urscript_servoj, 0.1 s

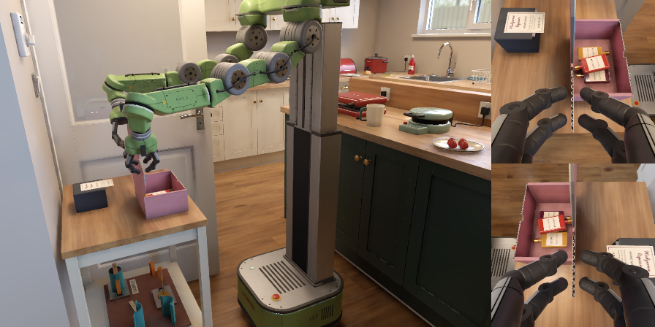R joints 5 47 24 19 72 -116 34, 676 -106 1011, -3 56 -83, 100 4 -1, 13, tips 19 -13 147, 18 16 146, -18 15 147, -18 -15 147. L joints 13 57 14 17 73 -119 26, 676 194 1011, -3 -56 -83, -100 4 1, 13, tips 19 15 146, 18 -14 147, -18 -15 147, -18 14 147. Torso joints 802. Base. Camera 836 1347 1394, -39 -86 -33, -91 42 -3
servoj([0.0799, 0.8276, 0.4206, 0.3338, 1.2630, -2.0257, 0.5883]) # right
rq_move(228) # right
set_thumb([0.019, -0.013, 0.147]) # right
set_index([0.018, 0.016, 0.146]) # right
set_middle([-0.018, 0.015, 0.147]) # right
set_ring([-0.018, -0.015, 0.147]) # right
servoj([0.2242, 0.9867, 0.2407, 0.2988, 1.2724, -2.0722, 0.4551]) # left
rq_move(228) # left
set_thumb([0.019, 0.015, 0.146]) # left
set_index([0.018, -0.014, 0.147]) # left
set_middle([-0.018, -0.015, 0.147]) # left
set_ring([-0.018, 0.014, 0.147]) # left
set_torso([0.802])
set_base([0.000, 0.000, 0.0000])

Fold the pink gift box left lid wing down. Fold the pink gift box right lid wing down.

servoj([0.0701, 0.8293, 0.3923, 0.3422, 1.2442, -1.9913, 0.5680]) # right
rq_move(246) # right
set_thumb([0.018, -0.007, 0.147]) # right
set_index([0.018, 0.012, 0.146]) # right
set_middle([-0.018, 0.010, 0.147]) # right
set_ring([-0.018, -0.009, 0.147]) # right
servoj([0.2125, 0.9763, 0.2256, 0.3117, 1.2566, -2.0430, 0.4415]) # left
rq_move(244) # left
set_thumb([0.019, 0.011, 0.146]) # left
set_index([0.018, -0.009, 0.147]) # left
set_middle([-0.018, -0.010, 0.147]) # left
set_ring([-0.018, 0.009, 0.147]) # left
set_base([0.000, 0.000, 0.0003])
